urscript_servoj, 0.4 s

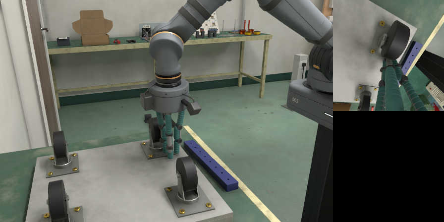R joints -45 62 42 94 -22 53 -2, 545 -32 826, -4 -9 -100, -38 -92 10, 19. Torso joints 695. Base. Camera 754 651 1215, -26 -90 -36, -96 29 -2
servoj([-0.7940, 1.0885, 0.7317, 1.6431, -0.3797, 0.9175, -0.0418])
rq_move(216)
set_torso([0.695])
set_base([0.000, 0.000, 0.0000])

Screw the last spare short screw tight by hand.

servoj([-0.7510, 1.0588, 0.6464, 1.8277, -0.3105, 0.7179, -0.7369])
set_base([0.000, 0.000, -0.0004])
